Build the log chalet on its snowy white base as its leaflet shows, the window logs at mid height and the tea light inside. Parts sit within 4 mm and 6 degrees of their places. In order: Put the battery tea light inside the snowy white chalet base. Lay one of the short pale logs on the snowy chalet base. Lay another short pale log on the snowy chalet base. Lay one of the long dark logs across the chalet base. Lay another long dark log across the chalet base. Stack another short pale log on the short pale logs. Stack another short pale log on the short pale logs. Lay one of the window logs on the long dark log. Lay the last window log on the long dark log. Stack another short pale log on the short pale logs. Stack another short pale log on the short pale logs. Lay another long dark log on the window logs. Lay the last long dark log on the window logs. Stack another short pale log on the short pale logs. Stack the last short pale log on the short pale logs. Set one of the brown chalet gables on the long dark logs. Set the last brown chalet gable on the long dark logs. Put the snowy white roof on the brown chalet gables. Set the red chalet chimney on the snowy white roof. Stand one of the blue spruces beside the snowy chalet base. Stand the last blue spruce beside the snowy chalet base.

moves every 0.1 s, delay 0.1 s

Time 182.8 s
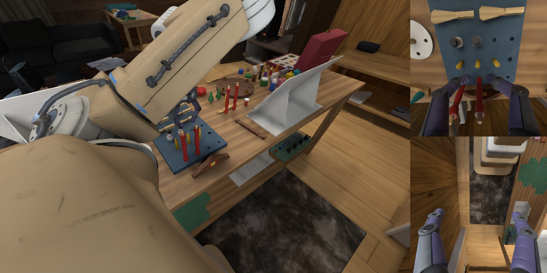C546 R594555244500600500442500582126t500426646i500574647e581481188 L480596370500600500583500556029t500523646i500477646e507504329 E555545

B518493500
hold
hold
hold
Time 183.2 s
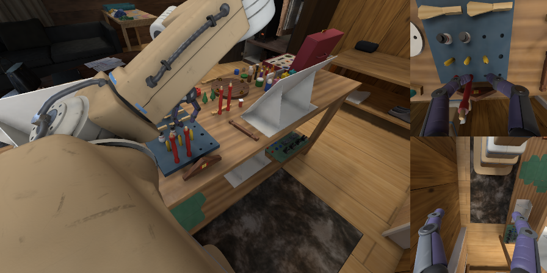C546 R594555244500600500442500582126t500426646i500574647e583480188 L480596369500600500583500556029t500523646i500477646e509504329 E555545

hold
hold
hold
hold
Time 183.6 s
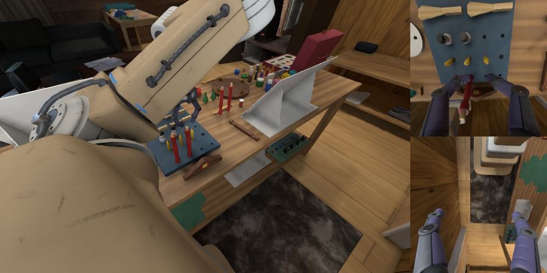C546 R594555244500600500442500582126t500426646i500574647e583481188 L481596370500600500583500556029t500523646i500477646e509505329 E555545

hold
hold
Le493488498
Le487479497
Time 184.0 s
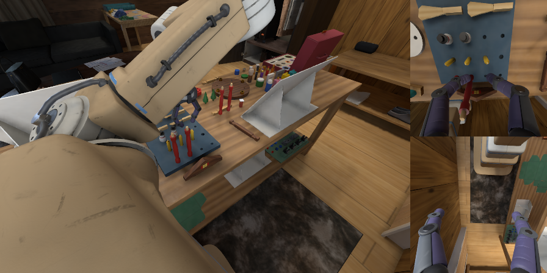C546 R594555244500600500442500582126t500426646i500574647e583481188 L481596370500600500583500556029t500523646i500477646e510505329 E555545

Le483475497
L503501500501500501500
L511504502503499501500
L524508507506498503500
